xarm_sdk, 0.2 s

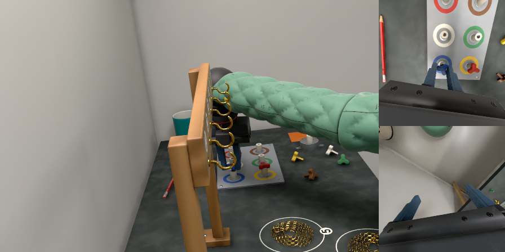R 637 -74 267, 0 0 -100, 0 100 0, 110. L 993 436 45, 10 -13 -99, -82 -57 -1, 24. Camera 273 1122 499, 74 -59 -32, -66 -74 -15
right.set_servo_cartesian([636.8, -74.2, 266.6, -179.9, -0.1, -180.0])
right.set_gripper_position(850)
left.set_servo_cartesian([993.1, 436.2, 45.0, -179.6, -9.6, -55.2])
left.set_gripper_position(185)

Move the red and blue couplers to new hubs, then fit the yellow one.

right.set_servo_cartesian([636.7, -74.1, 266.6, -180.0, -0.1, -180.0])
left.set_servo_cartesian([992.8, 435.9, 37.1, -179.5, -9.6, -55.2])
left.set_gripper_position(0)
